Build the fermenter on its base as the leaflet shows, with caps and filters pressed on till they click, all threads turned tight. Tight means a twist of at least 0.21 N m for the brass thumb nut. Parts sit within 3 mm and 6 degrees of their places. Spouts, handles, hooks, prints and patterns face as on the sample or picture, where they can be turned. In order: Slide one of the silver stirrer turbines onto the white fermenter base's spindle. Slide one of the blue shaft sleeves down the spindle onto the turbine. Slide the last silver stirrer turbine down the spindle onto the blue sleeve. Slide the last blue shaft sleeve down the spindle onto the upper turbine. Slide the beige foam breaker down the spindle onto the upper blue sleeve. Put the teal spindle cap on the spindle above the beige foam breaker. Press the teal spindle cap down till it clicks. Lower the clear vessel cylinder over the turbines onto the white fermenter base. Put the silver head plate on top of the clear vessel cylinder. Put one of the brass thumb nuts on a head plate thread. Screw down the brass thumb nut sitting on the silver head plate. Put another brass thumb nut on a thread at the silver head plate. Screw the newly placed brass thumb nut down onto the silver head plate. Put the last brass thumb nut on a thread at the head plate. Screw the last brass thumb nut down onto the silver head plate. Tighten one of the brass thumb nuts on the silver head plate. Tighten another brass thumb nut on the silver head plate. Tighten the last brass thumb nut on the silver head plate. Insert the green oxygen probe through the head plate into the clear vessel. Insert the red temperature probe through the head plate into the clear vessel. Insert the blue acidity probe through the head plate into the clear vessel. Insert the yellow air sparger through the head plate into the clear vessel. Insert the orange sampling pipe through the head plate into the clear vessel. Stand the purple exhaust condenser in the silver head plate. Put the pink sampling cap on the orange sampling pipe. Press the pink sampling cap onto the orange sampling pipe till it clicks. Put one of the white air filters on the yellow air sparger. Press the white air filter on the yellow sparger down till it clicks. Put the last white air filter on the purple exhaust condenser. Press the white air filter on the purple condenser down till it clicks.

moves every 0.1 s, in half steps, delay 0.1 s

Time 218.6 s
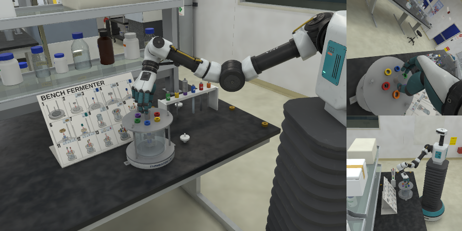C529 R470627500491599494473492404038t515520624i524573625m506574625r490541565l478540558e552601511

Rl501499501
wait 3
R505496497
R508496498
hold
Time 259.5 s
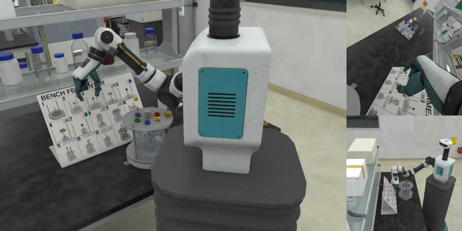C529 R417612502502600502419503441028t515517624i515577625m506543574r490540566l478539559e497609506

R547466596511530487500
R550470601513532487500
R550472598513532487500
R553476599515534486500
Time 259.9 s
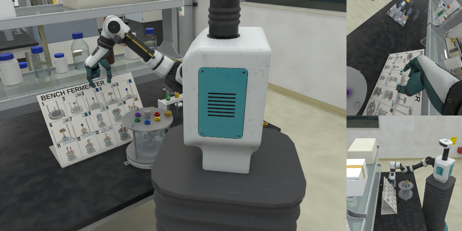C529 R427606522512599508409514460028t515517624i515577625m506543574r490540566l478539559e505599517

R555476598515534486500
R556478597515536486500
R558480596515536486500
R560484590515536486500
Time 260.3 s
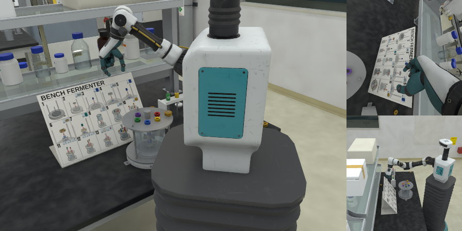C529 R438602543524596513405526485028t515517624i515577625m506543574r490540566l478539559e514590523

R561486585515536486500
R562492579516536483500
R562502575516536483500
R559514562515534482500
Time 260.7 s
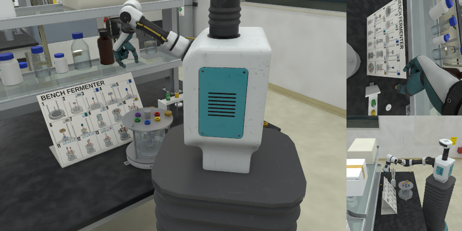C529 R449600558535592514407534509028t515517624i515577625m506543574r490540566l478539559e519585526

R559528555517532478500
R558548542518528475500
R555568530519524474500
R554586519519520474500
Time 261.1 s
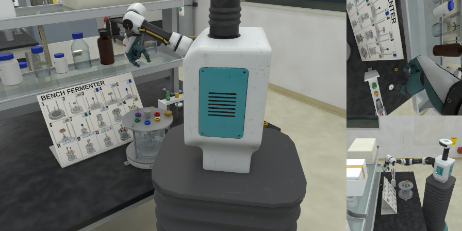C529 R463608571553583514419546535028t515517624i515577625m506543574r490540566l478539559e525585527

R548600510521514478500
R535610504524504485500
R524612504523496495500
R511612510519490507500
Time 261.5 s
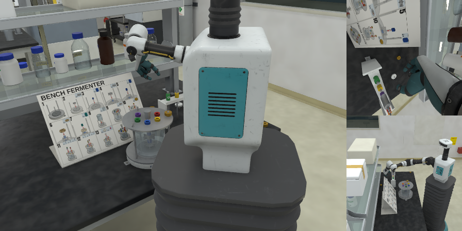C529 R472628574565573522428550548028t515517624i515577625m506543574r490540566l478539559e533592524

R503610520513490518500
R494604536508494528500
R488596549500500535500
R483584560496504540500
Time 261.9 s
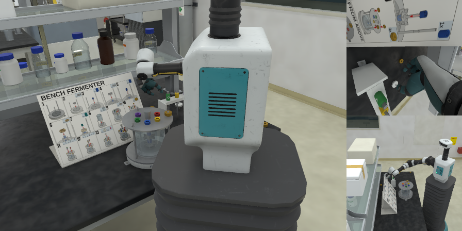C529 R472650580554579530420536548028t515517624i515577625m506543574r490540566l478539559e538598521

R480572564493506542500
R478556565492508540500
R477544563493510539500
R477534558494510536500
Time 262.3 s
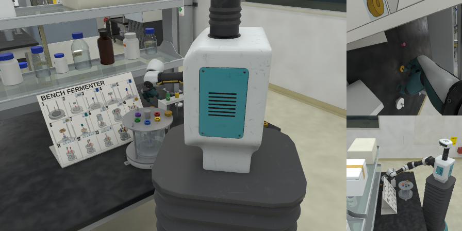C529 R468665592533592523416517551028t515517624i515577625m506543574r490540566l478539559e532604517

R481524549495508531500
R484516535498508524500
R487510524500506519500
R492504510500504512500
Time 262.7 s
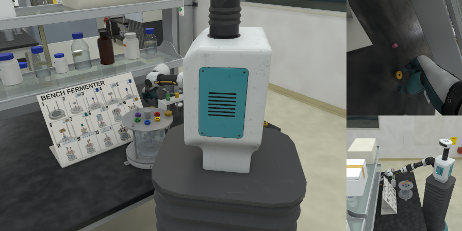C529 R463671602516597519417503556028t515517624i515577625m506543574r490540566l478539559e522606516

hold
hold
hold
hold
hold
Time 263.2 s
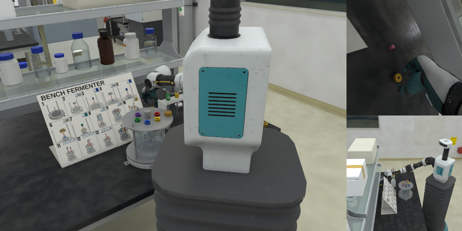C529 R462672603513597519418500557028t515517624i515577625m506543574r490540566l478539559e521606516

R501494495
hold
R501494495
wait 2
R498502497
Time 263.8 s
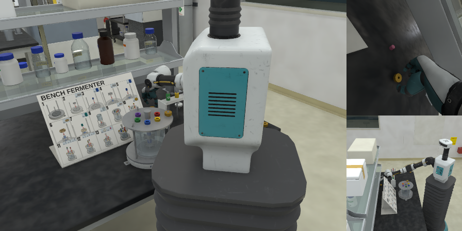C529 R462672603513597519418500557028t515517624i515577625m506543574r490540566l478539559e521606516

R498510497
R498516497
R500516496
R500516496
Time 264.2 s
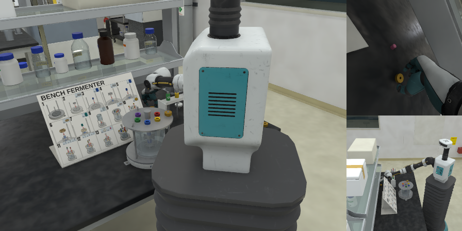C529 R462675603513597519418500557028t515517624i515577625m506543574r490540566l478539559e517607515

R501514495
hold
hold
hold
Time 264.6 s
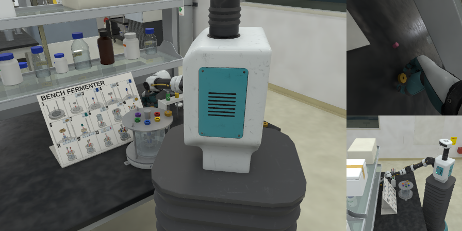C529 R462678603513597519418500557028t515517624i515577625m506543574r490540566l478539559e515607514

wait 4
R503494493
hold
hold
hold
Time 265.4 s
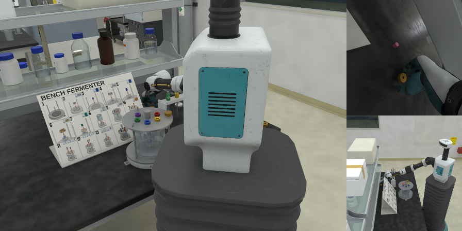C529 R462678603513597519418500557028t515517624i515577625m506543574r490540566l478539559e516607514

Rt500505500i500495500
hold
Rt500505500i500495500
Rt500504500i500495500
Rt500504500i500495500
